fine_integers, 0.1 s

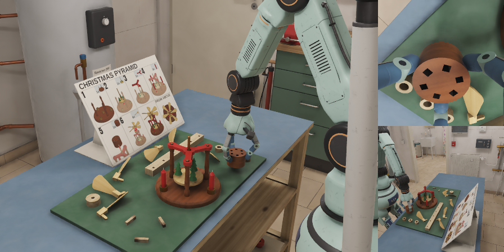R 351 -146 72, 1 0 -100, 94 33 1, 52, tips 0 -34 146, 30 17 146, -30 17 146. Base. Camera -161 903 738, 50 -75 -44, -83 -56 2
35094,-14581,7242,18123,25581,43,5232,0,-3382,14571,2974,1715,14568,-2984,1699,14586,0,0,0

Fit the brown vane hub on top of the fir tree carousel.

35280,-14224,8442,17905,25746,-92,3783,0,-889,13549,-135,11,12926,71,-56,12945,-4,-18,1
